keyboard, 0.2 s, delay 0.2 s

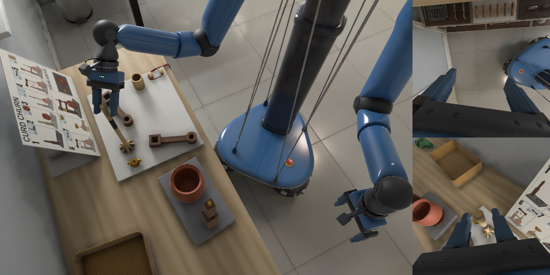R -319 775 469, -14 71 -69, -98 0 20, 42. L 391 873 157, -6 99 -9, -21 7 97, 94. Base. Camera 1054, -1 90 44, 100 2 0

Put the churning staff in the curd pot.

R> a1 s1 x40
